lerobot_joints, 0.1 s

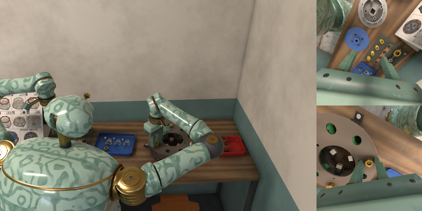R joints 121 52 -88 115 -118 121 146, 484 -224 114, 0 0 -100, -84 54 0, 30. L joints 139 53 -81 131 -98 127 -12, 359 200 205, 0 0 -100, 77 64 0, 66. Torso joints 168. Base. Camera -513 -494 991, 81 22 -55, 27 -96 2
{"right_j1.pos": 121.2, "right_j2.pos": 51.7, "right_j3.pos": -88.2, "right_j4.pos": 115.0, "right_j5.pos": -117.9, "right_j6.pos": 121.0, "right_j7.pos": 145.8, "right_grip.pos": 27, "left_j1.pos": 138.9, "left_j2.pos": 53.3, "left_j3.pos": -81.1, "left_j4.pos": 131.1, "left_j5.pos": -97.9, "left_j6.pos": 127.1, "left_j7.pos": -11.9, "left_grip.pos": 60, "t1.pos": 167.5, "forward.pos": 0.0, "left.pos": 0.0, "turn_left.pos": 0.0}

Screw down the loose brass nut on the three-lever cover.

{"right_j1.pos": 124.4, "right_j2.pos": 51.6, "right_j3.pos": -92.4, "right_j4.pos": 115.1, "right_j5.pos": -115.0, "right_j6.pos": 117.7, "right_j7.pos": 117.3, "right_grip.pos": 27, "left_j1.pos": 138.7, "left_j2.pos": 53.3, "left_j3.pos": -81.2, "left_j4.pos": 131.2, "left_j5.pos": -98.0, "left_j6.pos": 127.0, "left_j7.pos": -11.9, "left_grip.pos": 60, "t1.pos": 168.2, "forward.pos": -0.1, "left.pos": -0.1, "turn_left.pos": 0.0}
